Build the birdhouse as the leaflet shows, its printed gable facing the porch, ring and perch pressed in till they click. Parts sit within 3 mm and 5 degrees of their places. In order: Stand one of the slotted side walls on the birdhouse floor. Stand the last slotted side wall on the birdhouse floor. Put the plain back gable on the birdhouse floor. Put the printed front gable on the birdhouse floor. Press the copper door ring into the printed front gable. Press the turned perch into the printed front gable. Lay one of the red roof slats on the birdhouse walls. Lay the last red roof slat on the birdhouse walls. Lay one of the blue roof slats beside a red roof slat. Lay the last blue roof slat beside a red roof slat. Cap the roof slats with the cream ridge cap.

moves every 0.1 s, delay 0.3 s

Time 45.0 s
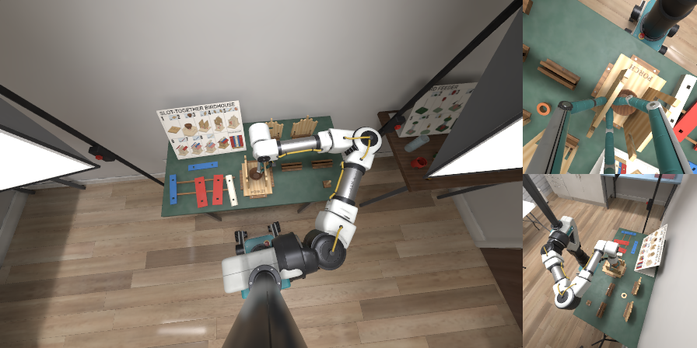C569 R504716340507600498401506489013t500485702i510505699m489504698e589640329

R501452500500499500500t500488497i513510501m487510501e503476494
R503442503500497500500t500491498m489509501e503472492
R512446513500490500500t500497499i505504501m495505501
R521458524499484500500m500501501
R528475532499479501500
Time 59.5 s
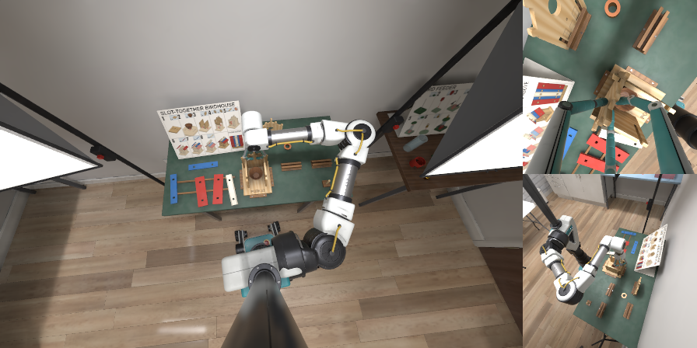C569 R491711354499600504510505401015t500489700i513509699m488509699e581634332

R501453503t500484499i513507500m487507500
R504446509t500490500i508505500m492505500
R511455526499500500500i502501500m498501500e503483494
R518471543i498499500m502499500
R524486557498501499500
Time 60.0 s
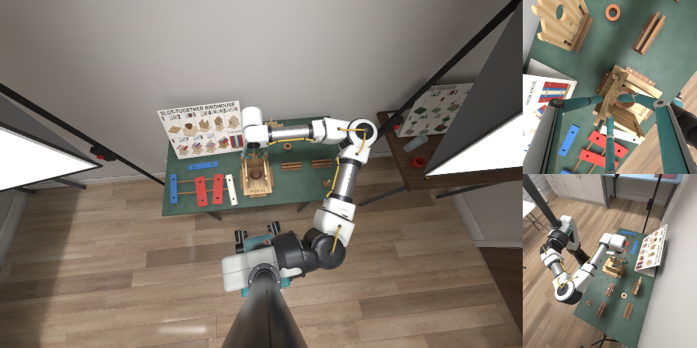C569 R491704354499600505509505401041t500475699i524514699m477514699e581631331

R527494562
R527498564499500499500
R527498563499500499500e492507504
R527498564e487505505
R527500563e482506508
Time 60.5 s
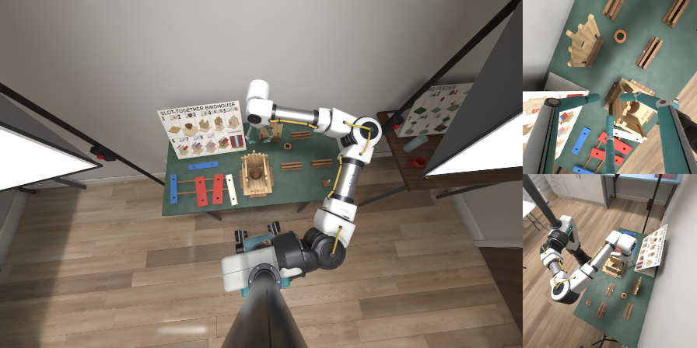C569 R498692371500600502509502400045t500471700i525514699m475515699e581628330

R525506557500500499500e479510509
R521513548e480513509
R514519531e487512507
R507521515
R502517504
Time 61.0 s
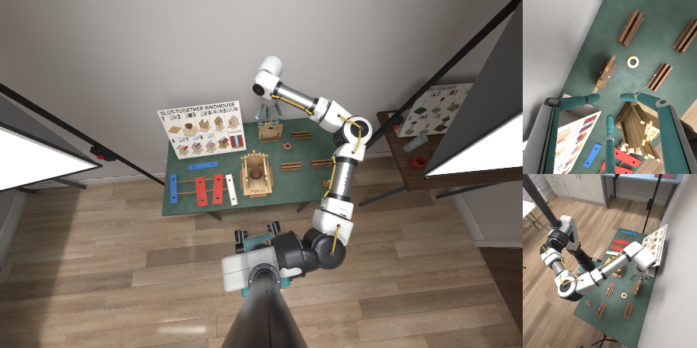C569 R511693399500600500509500400045t500471700i525514699m475515699e574631334

hold
hold
hold
hold
hold
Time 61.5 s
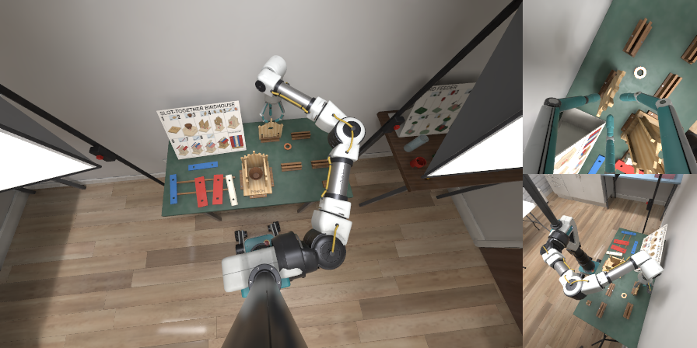C569 R513699405501600500509500400045t500471700i525514699m475515699e573633334

hold
hold
R500499499
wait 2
R500508499
R500518499
R500527499
R500530499
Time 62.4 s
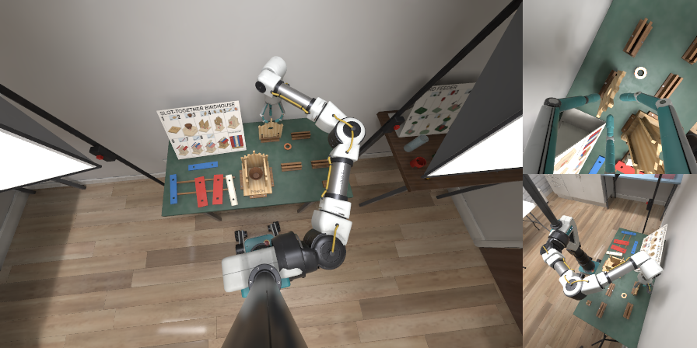C569 R514699405501600501509500400045t500471700i525514699m475515699e573634334

R499527498
R499521498500499501500
R499512499
hold
R499501498500500500500
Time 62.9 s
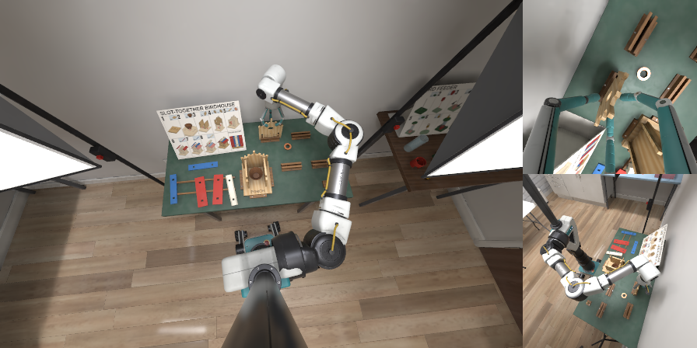C569 R514710405501600500509500400045t500471700i525514699m475515699e574640335

hold
hold
hold
Rt500515500i487492500m513492500
hold
Rt500516499
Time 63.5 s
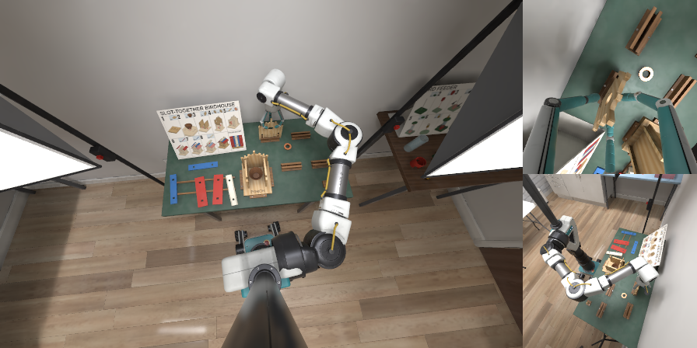C569 R514713405500600500510500400045t500471700i525514699m475515699e575641335

Rt500515498i496498500m504498500
Rt500513498
Rt500517496i498498500m502498500
Rt500519495i497494499m502494500
Rt500521493i496490498m503490499
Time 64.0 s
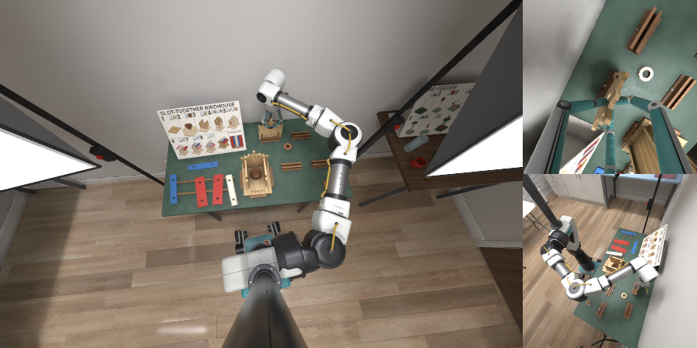C569 R514713405500600500510500400014t500491699i512510700m488510700e575641335

Rt500523491i496485497m503484498
Rt500524489i495480496m504479496
Ri494475494m505475494
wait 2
R499484499t500509495i499496498m501496498e497491499
R499468499t500515492i498495497m502495497
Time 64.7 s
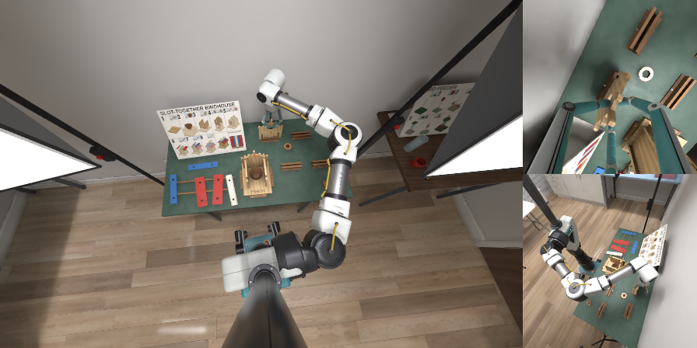C569 R514712405500600500510500400012t500494700i512510701m488510701e575641335

R499448497t500518491i498493497m502493496
R498436493t500523490i497489497m503489496
R497430490t500524490i497484497m503484496e493470495
R495428485t500523491i496480496m504480496e494467493
R494429478e496467492
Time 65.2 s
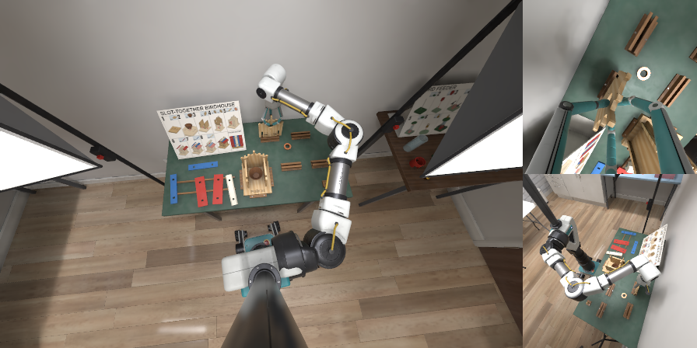C569 R514706405500600500510500400013t500494698i512511699m488511699e574637335

R492431471e499468490
R490437462
R488444453
R486454444e513468482
R485464438e515469481
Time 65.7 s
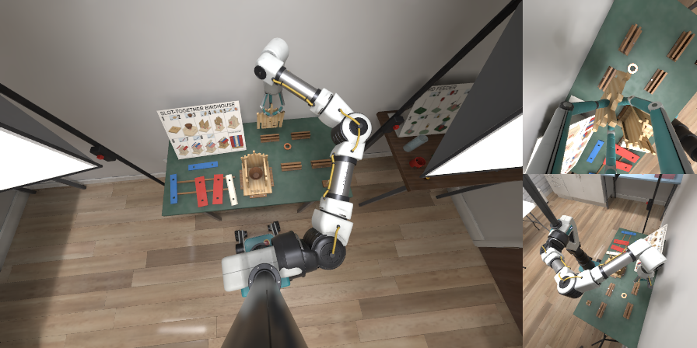C569 R512678399500600501510501400012t500494699i512509700m488509699e573624332

R483475433e517474481
R482484430e518483484
R482491429e516488487
R482496428e514489488
R482500428e512490489
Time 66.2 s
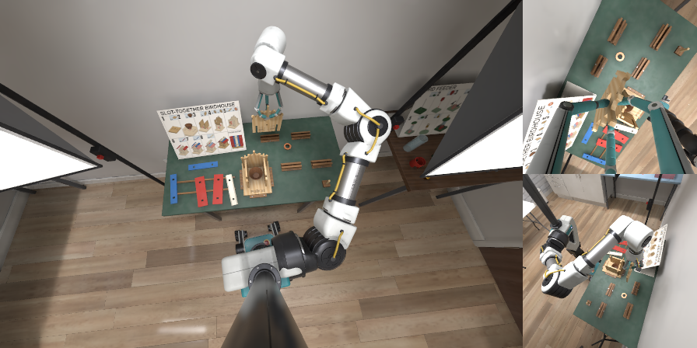C569 R506659375500600501510501400012t500494699i512509700m488509699e580610324

R482504428e510491490
R482512430e507494493
R483521434e505497496
R485533445e504503500
R489541458e504508503
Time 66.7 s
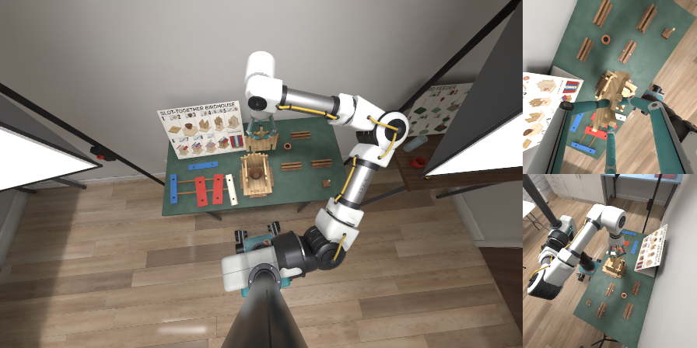C569 R499658349500600501510501400012t500494699i512509700m488509699e583606320

R493541473e504513506
R496535485e504513506
R498522493
hold
hold
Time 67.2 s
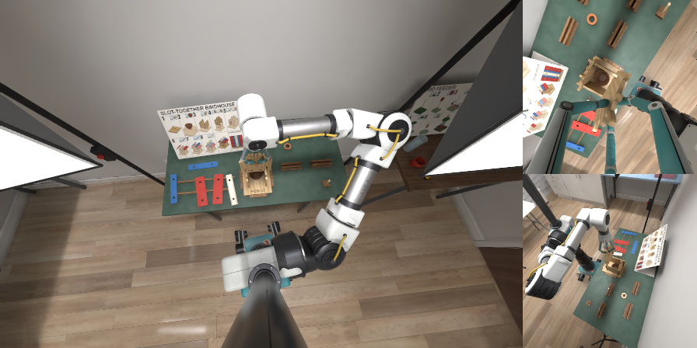C569 R494673328500600501510501400012t500494699i512509700m488509699e584606320

hold
hold
R499506500498500499500
R499515500496500498500
R499525500
R499531499
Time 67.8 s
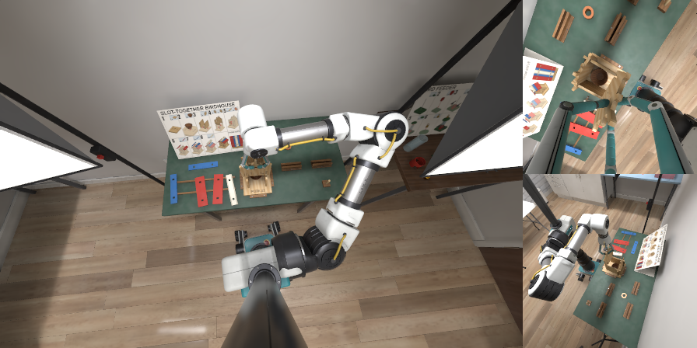C569 R494677327500600500510500400012t500494699i512509700m488509699e584608321

R500533498e503516507
R500532498e504515506
R499526499e504513505
R499520499e502510504
hold
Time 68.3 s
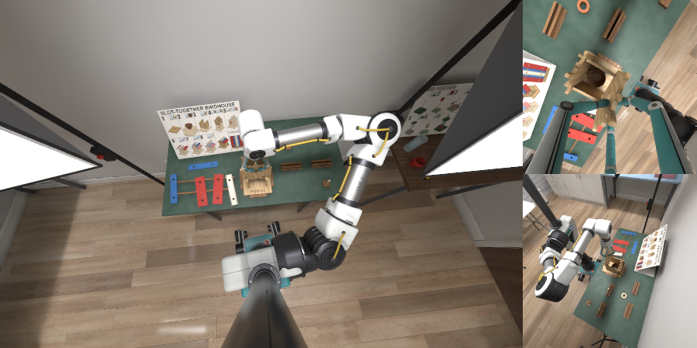C569 R494687327502600496510496401012t500493699i512509700m488509699e583613324

hold
R499501498
hold
hold
hold
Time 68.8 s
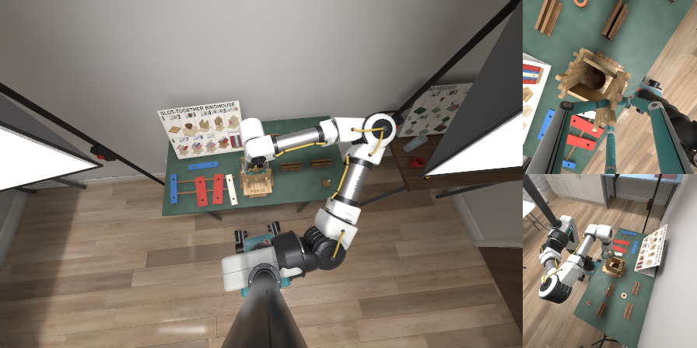C569 R494695327502600496510496401012t500493699i512509700m488509699e583616326

hold
R499499499
hold
R499500499
R499501499
R499503499
R499505499
R499506498
R499506498
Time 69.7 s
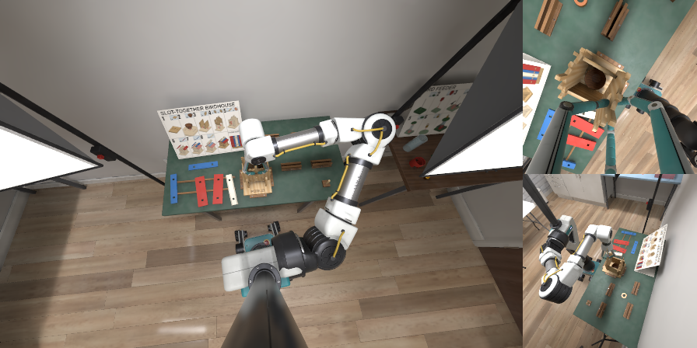C569 R494696327502600496510496401012t500493699i512509700m488509699e583616326

R499506498
R499506499
R499506499
R499506499
R500506498
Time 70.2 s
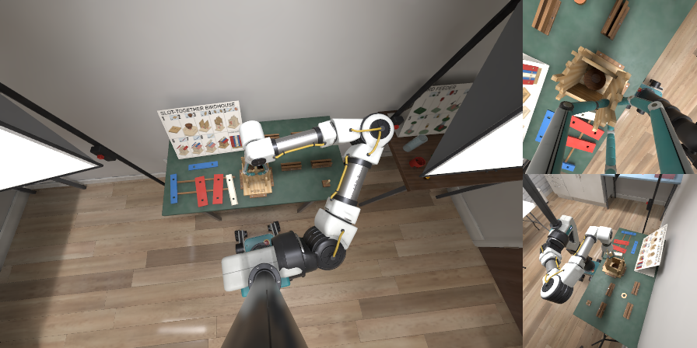C569 R494698327502600496510496401012t500493699i512509700m488509699e583618326

R500506498
R499506499
R499506499
R499506499
R499506499
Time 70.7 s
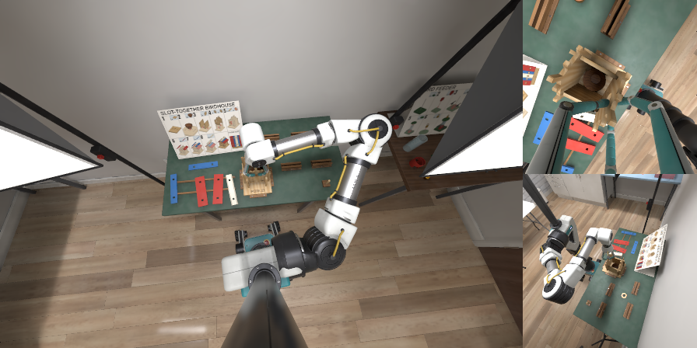C569 R494701327502600496510496401012t500493699i512509700m488509699e583619327

R499506499
R499506499
R499506499
R499506498e502502500
R499506498
